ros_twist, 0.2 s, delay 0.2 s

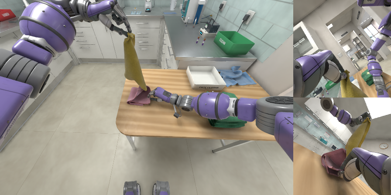R 542 -21 827, 34 63 -70, 33 61 72, 0, tips 16 39 123, 17 55 124, 6 45 63, -10 43 56. L 594 75 1171, -6 -69 -72, 7 72 -70, 0, tips 18 -41 123, 16 -57 125, 6 -45 63, -11 -43 56. Base. Head 0 52. Camera 161 0 1309, 62 0 -78, 0 -100 0

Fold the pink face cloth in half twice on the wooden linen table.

right_twist: {linear: {x: 0.002, y: 0.009, z: 0.007}, angular: {x: 0.00, y: 0.00, z: 0.00}}
right_gripper: {position: 0.000}
right_thumb: {thumb_x: -0.005, thumb_y: -0.056, thumb_z: 0.013}
right_index: {index_x: -0.010, index_y: 0.057, index_z: 0.015}
right_middle: {middle_x: 0.000, middle_y: -0.009, middle_z: 0.032}
right_ring: {ring_x: 0.000, ring_y: -0.006, ring_z: 0.034}
left_twist: {linear: {x: 0.000, y: 0.000, z: 0.000}, angular: {x: 0.00, y: 0.00, z: 0.00}}
left_gripper: {position: 0.000}
left_thumb: {thumb_x: 0.000, thumb_y: 0.000, thumb_z: 0.000}
left_index: {index_x: 0.000, index_y: 0.000, index_z: 0.000}
left_middle: {middle_x: 0.000, middle_y: 0.000, middle_z: 0.000}
left_ring: {ring_x: 0.000, ring_y: 0.000, ring_z: 0.000}
cmd_vel: {linear: {x: 0.000, y: 0.000}, angular: {z: 0.00}}
head: {pan: 0.00, tilt: 0.00}
